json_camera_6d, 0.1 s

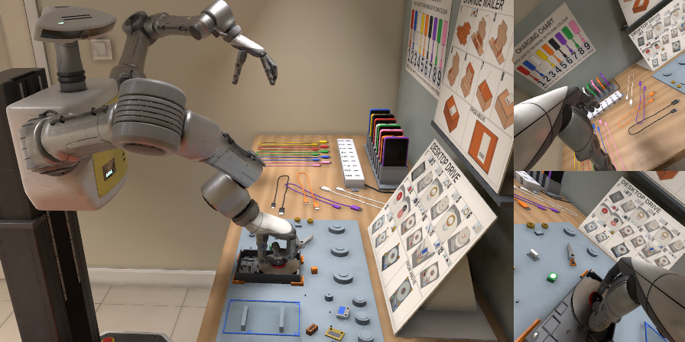R 50 212 1128, 8 92 39, 99 -10 4, 7, tips 17 34 122, 19 67 124, 7 47 75, -11 44 68. L -11 -291 1565, 3 92 38, -100 -1 9, 104, tips 9 10 133, 25 -112 135, 6 -113 135, -11 -113 131. Base. Camera 662, -2 -92 -38
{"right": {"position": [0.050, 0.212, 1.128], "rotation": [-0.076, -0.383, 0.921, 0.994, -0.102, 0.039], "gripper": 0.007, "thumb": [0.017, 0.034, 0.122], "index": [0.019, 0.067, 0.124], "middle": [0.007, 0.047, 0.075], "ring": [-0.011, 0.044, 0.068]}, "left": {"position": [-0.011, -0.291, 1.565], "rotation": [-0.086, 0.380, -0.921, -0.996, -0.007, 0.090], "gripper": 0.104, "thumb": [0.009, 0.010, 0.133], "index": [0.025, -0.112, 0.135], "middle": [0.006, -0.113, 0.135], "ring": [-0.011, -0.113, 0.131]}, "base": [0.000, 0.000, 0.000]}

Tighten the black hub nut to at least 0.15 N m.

{"right": {"position": [0.051, 0.213, 1.129], "rotation": [0.454, -0.348, 0.820, 0.888, 0.099, -0.450], "gripper": 0.000, "thumb": [0.018, 0.039, 0.121], "index": [0.019, 0.063, 0.122], "middle": [0.007, 0.047, 0.074], "ring": [-0.011, 0.044, 0.066]}, "left": {"position": [-0.010, -0.291, 1.566], "rotation": [-0.086, 0.380, -0.921, -0.996, -0.007, 0.090], "gripper": 0.104, "thumb": [0.009, 0.010, 0.133], "index": [0.025, -0.112, 0.135], "middle": [0.006, -0.113, 0.135], "ring": [-0.011, -0.113, 0.131]}, "base": [0.000, 0.000, -0.001]}
